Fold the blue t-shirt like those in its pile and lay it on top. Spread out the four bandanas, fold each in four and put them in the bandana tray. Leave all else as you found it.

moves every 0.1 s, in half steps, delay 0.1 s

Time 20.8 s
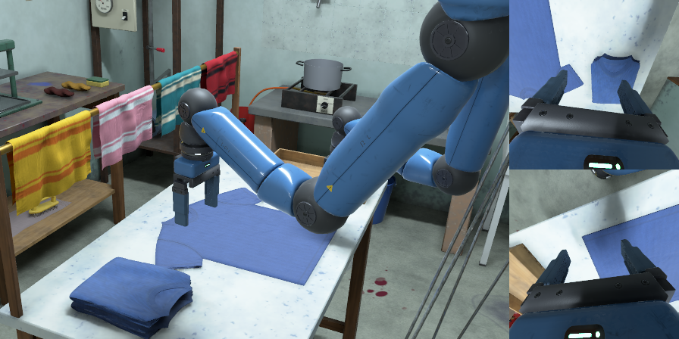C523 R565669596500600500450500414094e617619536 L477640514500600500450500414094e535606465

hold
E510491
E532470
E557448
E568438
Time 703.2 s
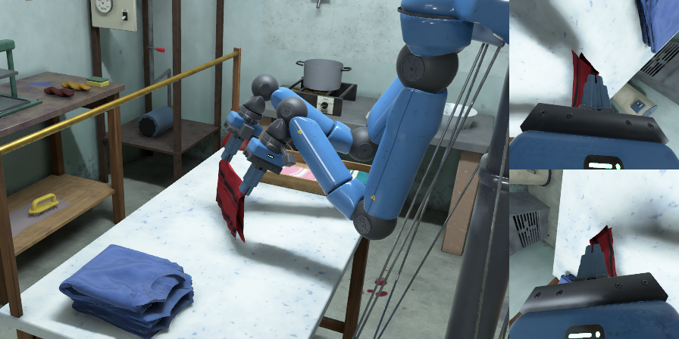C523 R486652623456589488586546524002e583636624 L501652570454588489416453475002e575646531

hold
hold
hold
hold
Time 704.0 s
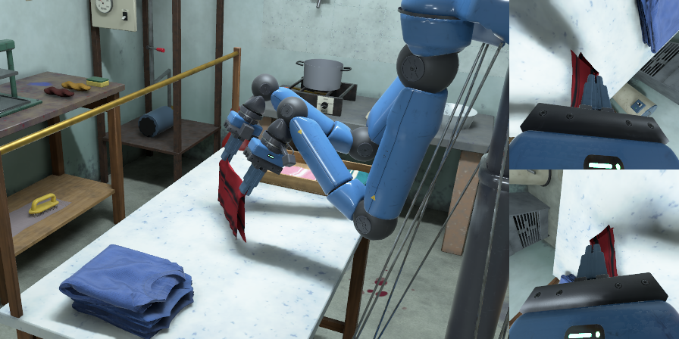C523 R486652623456589488586546524002e583636624 L501652570454588489416453475002e575646531

hold
hold
hold
hold
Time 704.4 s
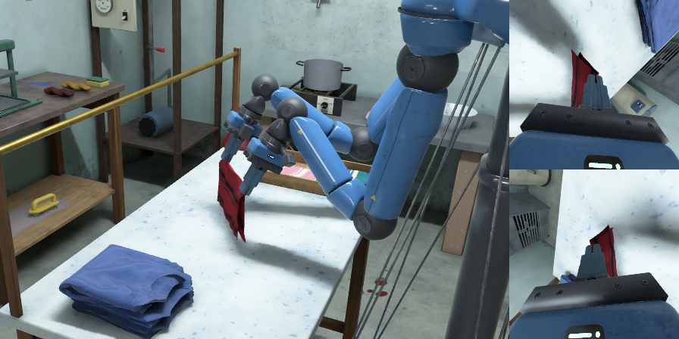C523 R486652623456589488586546524002e583636624 L501652570454588489415453475002e575646531

hold
R504506500 L503504501
R510512503 L507510501497500499500
R515516505499500503500 L514516503
R519520505 L519520505
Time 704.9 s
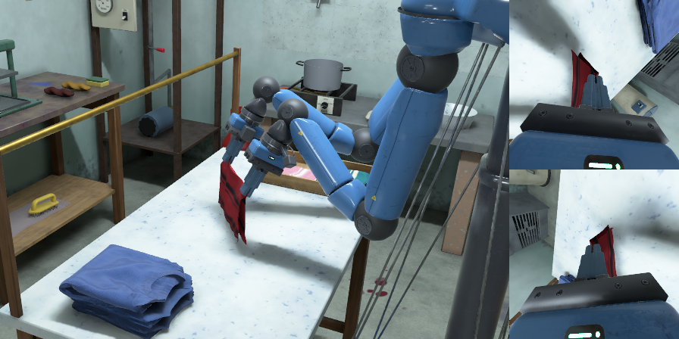C523 R487654623456589488586546524002e585637624 L502654570454588488415453476002e576646531

R525522507 L526524506499500498500
R529522508 L532524509
R533522508 L534520510
R536520509 L534518510
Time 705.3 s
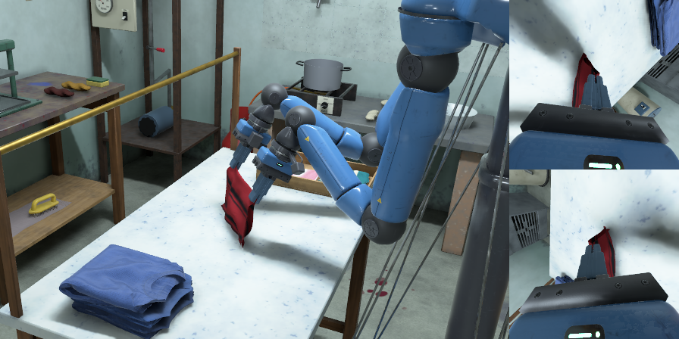C523 R493659625455588488585547523002e591640624 L508659572455588487415453476002e579647528

R537520511 L536520509
R534520510 L534520510
R532520510 L534522510
R532524509 L532524509
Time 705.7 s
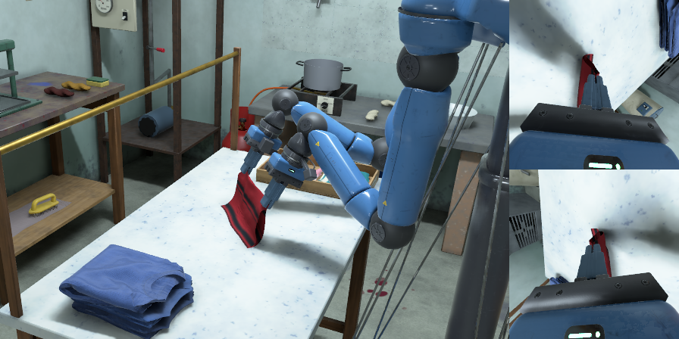C523 R501664627455588488585547523002e599643624 L516664574455588487415453476002e583647524

R532524509 L532524509
R532526509 L532526509
R532526509 L532526509
R532526509 L532526509
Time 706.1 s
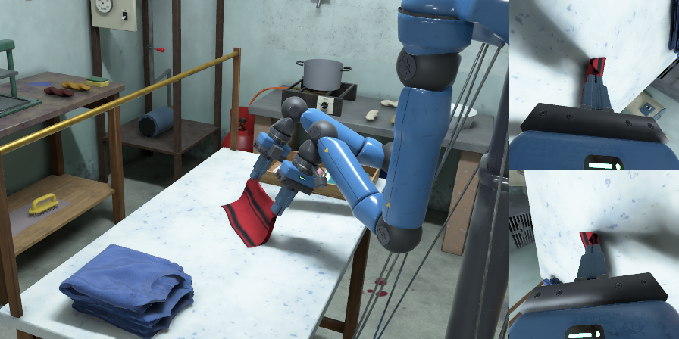C523 R508670629455588487585547523002e607645623 L523670576455588487415453476002e586647520

R531528507 L530526509
R529528508 L529528508
R530528509501500497500 L529528508501500497500
R529528508 L529528508
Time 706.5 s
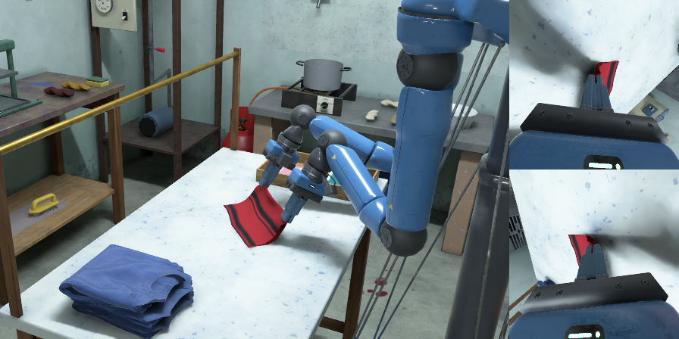C523 R515676631455588488585547523002e615647622 L529676578455588487415453476002e588647517

R529526508501500497500 L529528508501500497500
R532526509500500496500 L532526509502500495500
R532524509502500495500 L532524509501500493500
R532522509502500495500 L532522509501500493500
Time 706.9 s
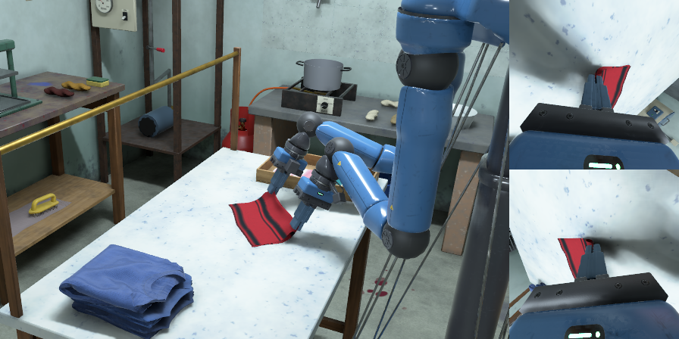C523 R522682633458590488587544524002e622647621 L536682580458590488414456476002e589647514

R530518509502500495500 L532518509503500492500
R527514508501500493500 L527514508503500490500
R522510506 L520510507501500493500
R514508503501498497500 L514506503500500496500
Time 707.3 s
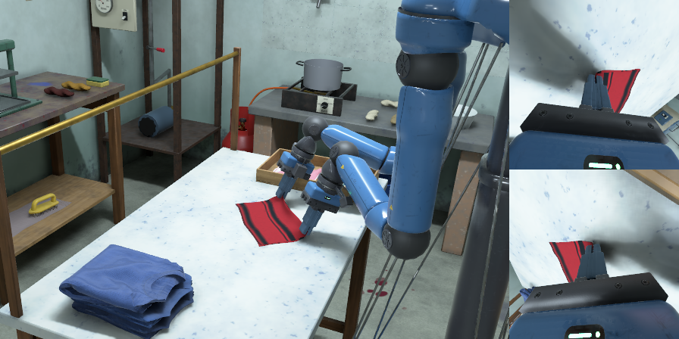C523 R528686634461592489588540524002e626647620 L543686582463592489411462475002e588647514

R507504501 L507502501500500496500
R503500501499500498500 L503500501
hold
hold
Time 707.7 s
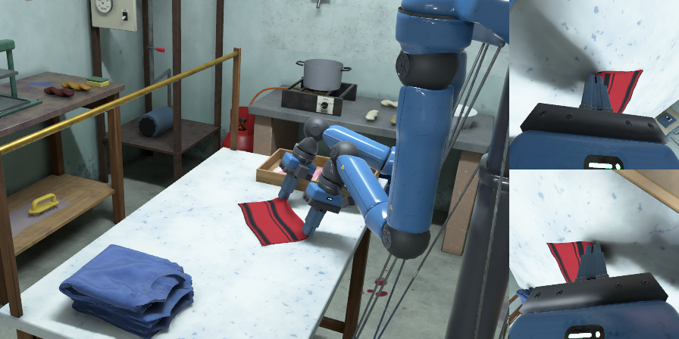C523 R529686635463592489589539525002e627647620 L544686582465593489410464475002e588647514

R500500500499500498512 L500500500506500500512
R502500499498500496522 L500500500510500498522
R504500498500500494500 L502500499507500495500
R505500502503500490518 L505500502505500491524
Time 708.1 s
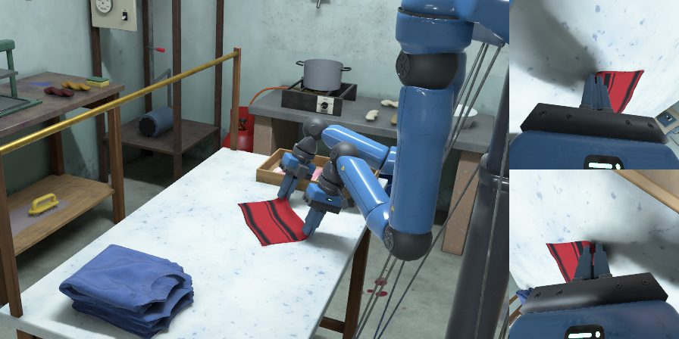C523 R530686635465593489590537524023e626647620 L544686582467594494410467473002e589647512

R508500503504500488500 L510500503504500488500
R514500503504500483500 L515500505504502483500
R519502505505500481500 L520502507505502481500
R525502507507500480500 L524502505506500478500
